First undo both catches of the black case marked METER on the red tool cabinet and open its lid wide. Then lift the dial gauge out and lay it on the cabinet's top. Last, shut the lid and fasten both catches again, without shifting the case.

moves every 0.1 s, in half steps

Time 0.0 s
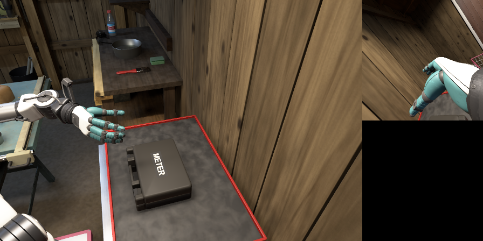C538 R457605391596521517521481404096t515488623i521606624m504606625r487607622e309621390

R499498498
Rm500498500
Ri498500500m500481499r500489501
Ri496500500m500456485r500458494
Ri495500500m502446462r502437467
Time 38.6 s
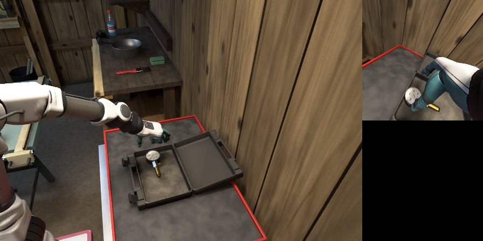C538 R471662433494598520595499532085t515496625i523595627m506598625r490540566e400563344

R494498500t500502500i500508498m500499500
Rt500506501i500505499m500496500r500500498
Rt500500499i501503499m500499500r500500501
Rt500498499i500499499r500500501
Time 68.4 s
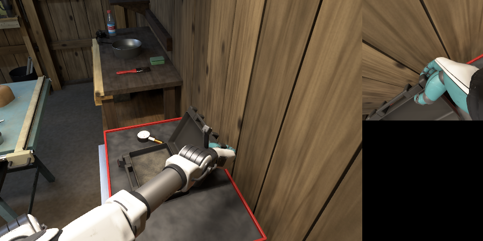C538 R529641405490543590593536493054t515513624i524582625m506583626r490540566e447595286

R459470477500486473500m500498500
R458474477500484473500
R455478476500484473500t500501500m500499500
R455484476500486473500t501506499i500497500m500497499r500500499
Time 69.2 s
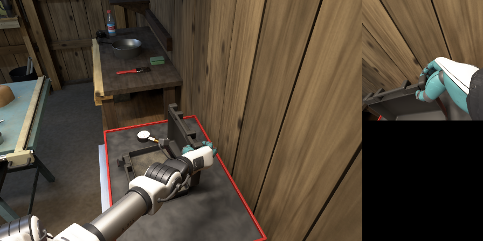C538 R510635396489548587599496515039t516523623i523577625m506578624r490540564e432598269

R458490467500482473500m500503501
R458492467501482475500r500500501e508590429
R457494469499480475500t500498500i500501500m500501500
R452502473499480475500
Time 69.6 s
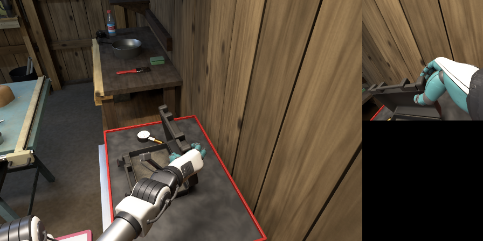C538 R501634389487551585593477528053t515513624i524581625m506581625r490540566e432615255

R449512476499478477500t500497500i500503500m500503500
R448520480499478477500
R449526484500478479500t500495500i500505500m500505500e517604466
R448530487500476479500m500503500e511592474
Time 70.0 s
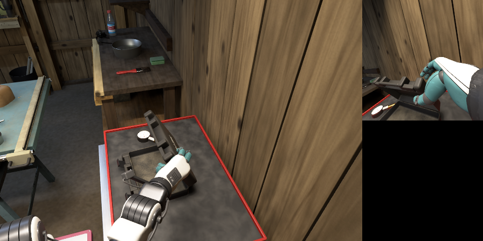C538 R490638385483554582582462542060t515510624i524584625m507585625r490540566e435636245

R450534488502476479500t500495500i500505500m500504500e511592480
R455538491502476479500t500496500i500504500m500503500e510584484
R458540494500476479500t500495500i500504500m500505500e503556489
R463540495500476479500t500495500i500504500m500504500e496526493
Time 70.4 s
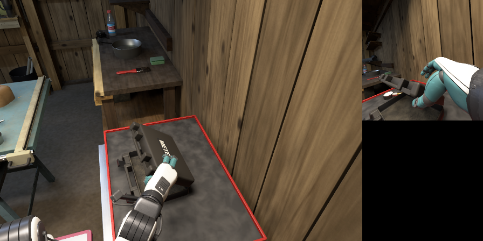C538 R480647383478557579566449555072t515502624i524590625m507589625r490540566e435652241

R465540496502476479500t500495500i500504500m500505500e492510494
R470542497502476479500t500496501i500504500m500504500e497506497
R474544497502476480500t500496500i500504500m500504500e502504499
R477548499505478482500e502506501
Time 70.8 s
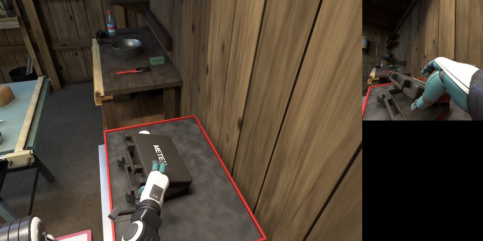C538 R474657383474559576547439564086t515494624i524595625m507595625r490540566e434654241

R480552498504484484500t501500500i500502500m500502500e502506501
R488546493503490489500e500506500
R493534492502494493500t501503501e498502499
R500518487t500504501
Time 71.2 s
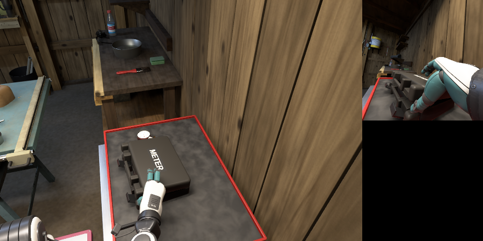C538 R471667382472559576536434565089t515493624i524597625m507597625r490540566e434656240

R503508482t500504501
R505506482
R505504482t497498500e488492495
R504494478e484478496
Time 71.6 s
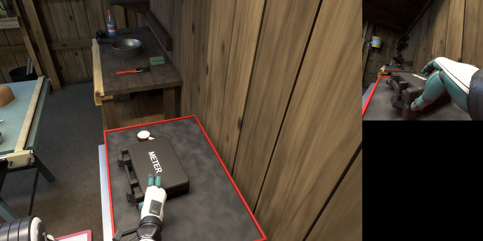C538 R472669379472560575536434566085t515497625i524597625m507597625r490540566e432656239

R505480475e480464496
R504452484t500500499e484440503
R499428498e487422512
R499430502e490426514
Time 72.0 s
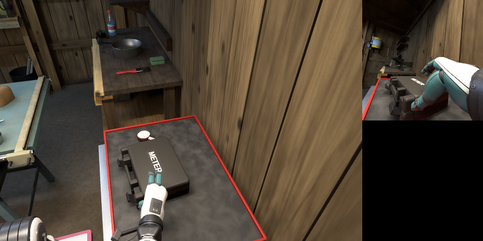C538 R473660376472560575536434566085t515497624i524597625m507597625r490540566e428644239

R499444502
R498468501
hold
hold
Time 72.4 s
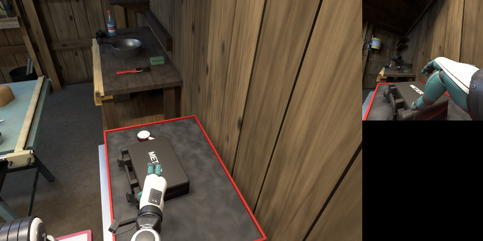C538 R473653377472560575536434566085t515497624i524597625m507597625r490540566e426637241

hold
hold
hold
Rt516508502i501508498m500504500r500500501
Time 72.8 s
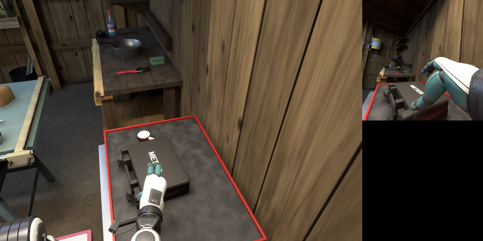C538 R473653377472560575536434566085t516497624i524597625m507597625r490540566e426638241

Rt546535495i501521492m499514499r500499516
Rt556562478i502532484m499532493r497525547
Rt536579459i502534477m498548480r493577546
Rt497573455i502524480m498533484r493597515
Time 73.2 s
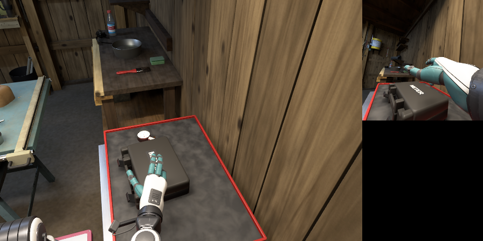C538 R473653377472560575536434566053t578571595i526635605m505642613r485591622e426638241

Rt482546470m499516489r496572485
Rt489517488i500505496m500506494r499529483
Rt497500501i496491510m500497503r500510491
Rt497486511i490461527m499459519r501481512
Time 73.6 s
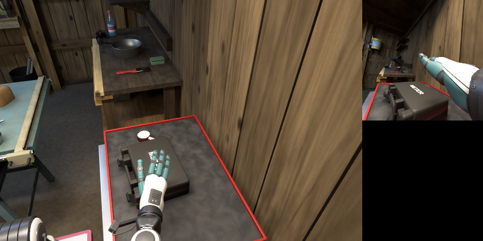C538 R473653377472560575536434566030t562600576i526641600m504649607r483641602e426638241

Rt487473514i491430529m500412506r504433515
Rt475462508i496421514m502408468r507406483
Rt467460495i499449501m502443450r506429449
Rt477472493
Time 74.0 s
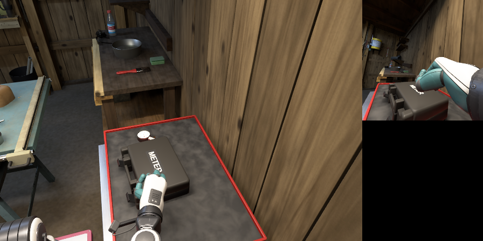C538 R473653377472560575536434566000t531555585i517554626m506545582r490541578e426638241

Rt488486493
Rt495494498i500497499m500500496r500500494
R498498499499498498500t497496498i500498500r500500498
R496500499496494495500i500497500
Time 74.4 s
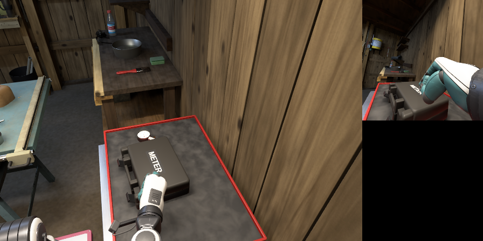C538 R473653377472560575535434567000t522545581i517551626m506544574r490540566e426638241

R493502498495490489500i501496499
R487504500492484481500
R485506500489480478500
R484508501489478476500
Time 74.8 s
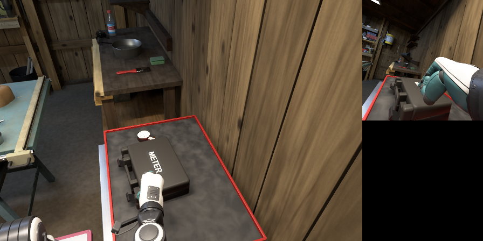C538 R470655377472569567517435574000t522544580i518548624m506544574r490540566e429634243

R482508501488476474500
R482508501487476472500
R480508502487476472500
R479508500488476474500
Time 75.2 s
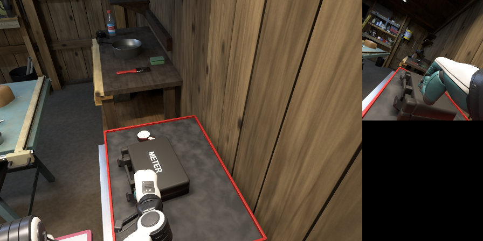C538 R466658377476580555490442580000t522544580i518547624m506544574r490540566e432629247

R479510500488474474500
R480510502488474474500
R480510502487476472500
R482508501487476472500
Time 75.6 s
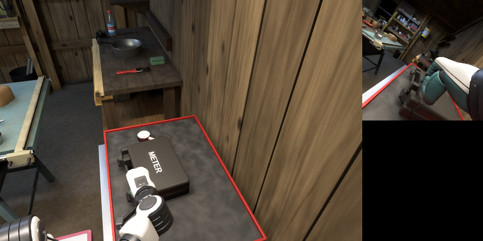C538 R463661377483588545467452581000t522544580i518547624m506544574r490540566e435624251

R479508500488476474500
R479510500488476474500
R479510500487476472500
R480510502486476473500
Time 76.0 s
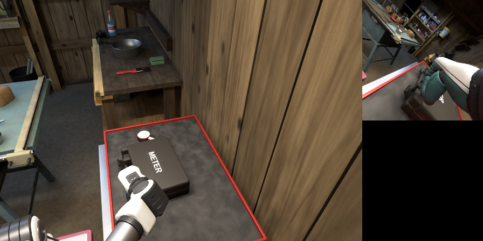C538 R459664377496594533442470576000t522544580i518547624m506544574r490540566e437618256

R478510503486476475500
R477510501488476474500
R477510501488474474500
R479510500487474472500
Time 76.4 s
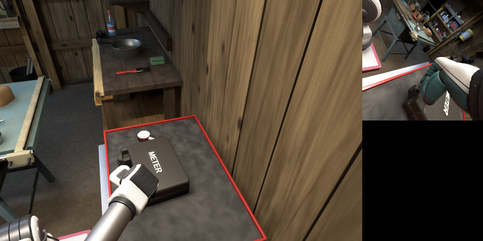C538 R455666378507596525427488567000t522544580i518547624m506544574r490540566e438611261

R479512500487476472500
R477512499487476472500
R479512498488476474500
R479512500488476474500
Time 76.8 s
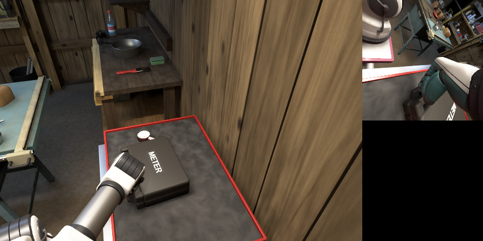C538 R451670378524595519414512550000t522544580i518547624m506544574r490540566e437604266

R479512500488476474500
R479518500488476474500
R483528499489478476500
R494544500493486485500
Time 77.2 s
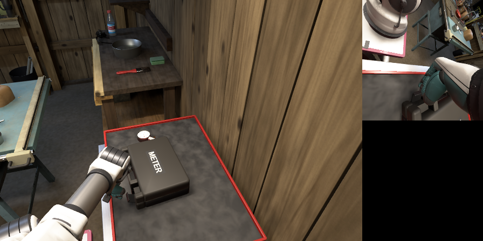C538 R449674378537591516411530536000t522544580i518547624m506544574r490540566e436597272

R505554503
R516540505
R519514507
R516488504
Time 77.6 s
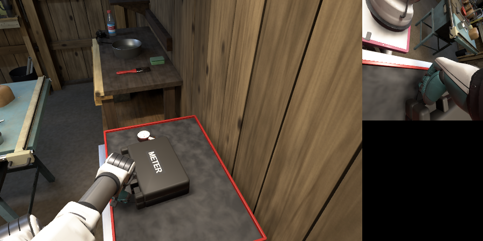C538 R452683380539591516411532533000t522544580i518547624m506544574r490540566e440597277

R511470503
R514464504
R518470505
R519478507
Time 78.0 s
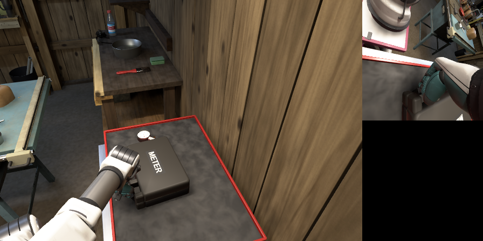C538 R456677381539591516411532533000t522544580i518548625m506544574r490540566e441597277

R514484504
R502486499
R488486495e485490500
R466478498e477484499
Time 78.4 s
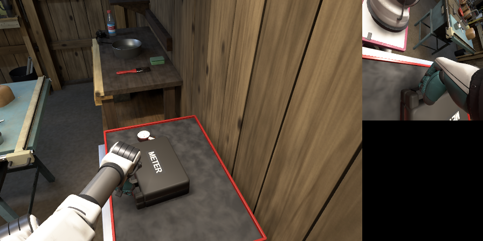C538 R455674382539591516411532533000t522544580i518548624m506544574r490540566e440596277

R448470508
R444480542
R447496579500500500500
R449504595
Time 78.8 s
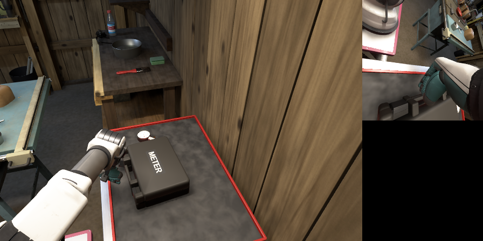C538 R443671394539591516411533533000t522544580i518548624m506544574r490540566e439589286

R449504595
R450504597
R453508592
R466526573
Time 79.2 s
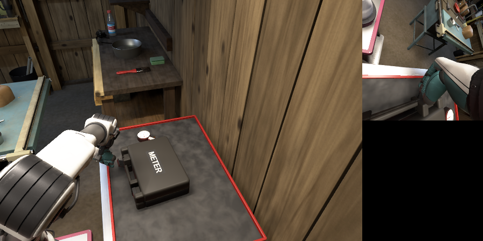C538 R434674414539591515411533533000t522544580i518548624m506544574r490540566e440580310

R484544549
R502548527
R512538513
R516510505
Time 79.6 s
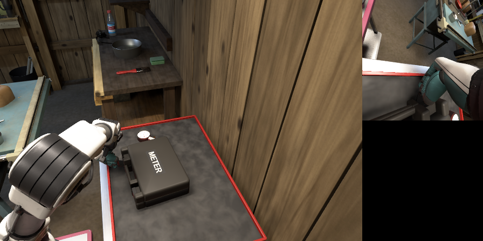C538 R434683420539591516411532533000t522544580i518548624m506544574r490540566e444579323

R516484504
R515470502
R516468504
R516472505
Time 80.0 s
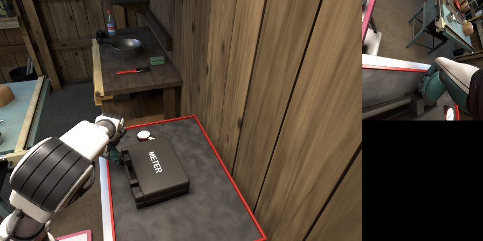C538 R438678421539591516411532533000t522544580i518548625m506544574r490540566e445580321

R519476507
R514484504
R502488499
R484482490
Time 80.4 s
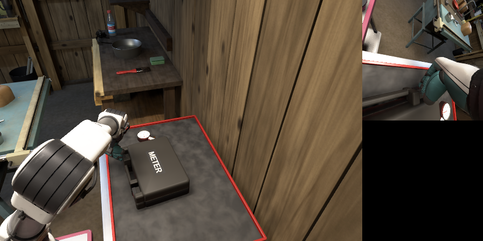C538 R440675422539591516411532533000t522544580i518548624m506544574r490540566e446580321

R470472490
R462458514
R467448542
R475452549
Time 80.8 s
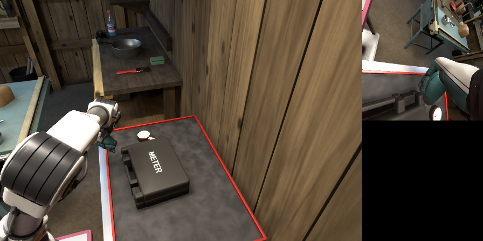C538 R433666427539591516411532533000t522544580i518548624m506544574r490540566e441578322

R486466542
R494482523
R497492505
hold
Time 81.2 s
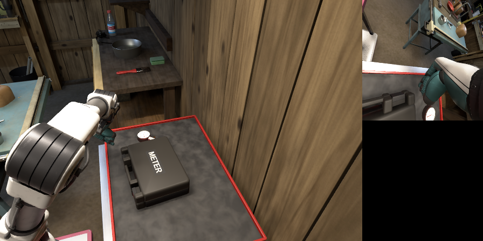C538 R432663432539591516411532533000t522544580i518548624m506544574r490540566e441577327

hold
R510504512
R523512527
R539522538
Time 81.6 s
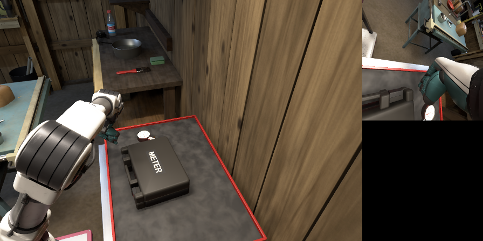C538 R435665436539591516411532533000t522544580i518548624m506544574r490540566e442577330

R552526541
R559524530
R557520516
R554518506
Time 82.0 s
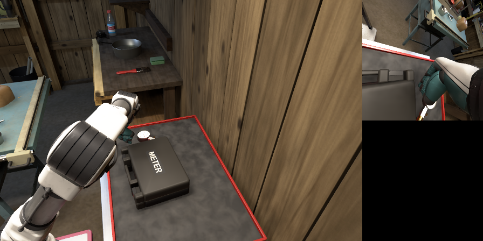C538 R447670442539591516411532533000t522544580i518548624m506544574r490540566e451583338

R549514502e523518508
R539508497
R527502494
R519498494
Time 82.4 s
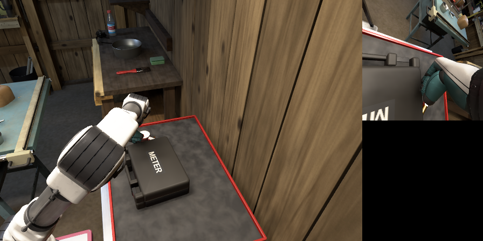C538 R456673442539591516411532533000t522544580i518548625m506544574r490540566e455587338

R515496495
R513496494
R515496493
R515496493
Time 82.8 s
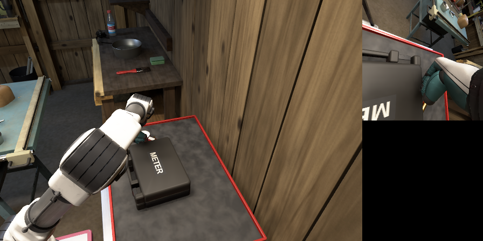C538 R459673442539591516411532533000t522544580i517549625m506544574r490540566e457588337

R515498493
R513498496i500498499
R513496496
R507496496
